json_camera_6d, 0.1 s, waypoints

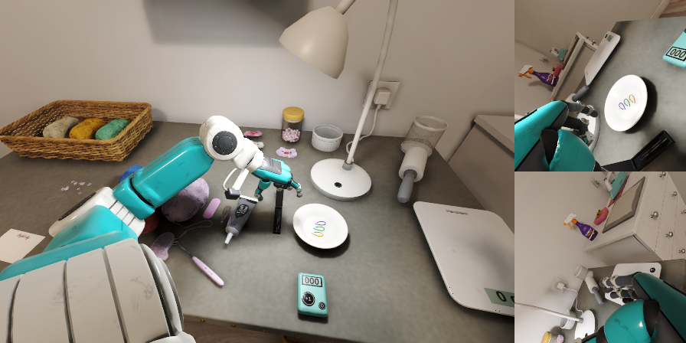R 272 71 132, -25 -70 67, 86 16 48, 63, tips 10 -8 81, 14 69 82, 3 70 83, -8 70 80, -19 69 68. L 42 48 425, 13 70 70, -99 9 9, 43, tips 10 4 79, 9 -69 80, 4 -29 49, -6 -27 43, -14 -26 39. Camera 398, 0 -76 -65
{"right": {"position": [0.272, 0.071, 0.132], "rotation": [0.443, -0.697, -0.564, 0.862, 0.156, 0.483], "gripper": 0.063, "thumb": [0.010, -0.008, 0.081], "index": [0.014, 0.069, 0.082], "middle": [0.003, 0.070, 0.083], "ring": [-0.008, 0.070, 0.080], "little": [-0.019, 0.069, 0.068]}, "left": {"position": [0.042, 0.048, 0.425], "rotation": [-0.001, 0.709, -0.705, -0.991, 0.091, 0.093], "gripper": 0.043, "thumb": [0.010, 0.004, 0.079], "index": [0.009, -0.069, 0.080], "middle": [0.004, -0.029, 0.049], "ring": [-0.006, -0.027, 0.043], "little": [-0.014, -0.026, 0.039]}}

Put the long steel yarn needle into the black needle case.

{"right": {"position": [0.272, 0.071, 0.131], "rotation": [0.443, -0.696, -0.565, 0.862, 0.157, 0.483], "gripper": 0.063, "thumb": [0.010, -0.008, 0.081], "index": [0.014, 0.069, 0.082], "middle": [0.003, 0.070, 0.083], "ring": [-0.008, 0.070, 0.080], "little": [-0.019, 0.069, 0.068]}, "left": {"position": [0.030, 0.034, 0.384], "rotation": [0.009, 0.789, -0.615, -0.980, 0.129, 0.151], "gripper": 0.046, "thumb": [0.010, 0.007, 0.079], "index": [0.010, -0.069, 0.080], "middle": [0.004, -0.029, 0.048], "ring": [-0.006, -0.027, 0.043], "little": [-0.014, -0.026, 0.040]}}
